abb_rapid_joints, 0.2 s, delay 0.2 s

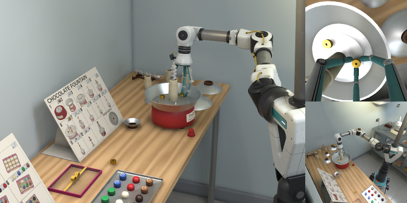R joints 65 118 -66 80 -66 89 -37, 259 -699 126, 8 15 -99, -100 -2 -8, 24, tips 0 -17 199, 16 8 199, -17 10 200. Torso joints 271. Base. Camera 830 1404 1078, -18 -89 -42, -98 20 0
MoveAbsJ [65.5,118.1,-66.5,79.9,-66.3,89.4,-37.2], vmax, fine, tool0;
g_MoveTo 23.9;
Set_thumb [0.0,-17.2,199.1];
Set_index [15.9,7.8,199.3];
Set_middle [-17.2,10.5,199.7];
Set_torso [270.8];
Set_base [0.0,0.0,0.0];

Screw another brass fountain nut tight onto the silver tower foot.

MoveAbsJ [63.7,123.6,-68.1,86.9,-64.7,79.9,1.4], vmax, fine, tool0;
g_MoveTo 22.1;
Set_thumb [0.0,-18.0,199.2];
Set_index [15.3,9.0,199.2];
Set_middle [-14.9,8.6,199.5];
Set_base [-0.1,0.0,0.0];
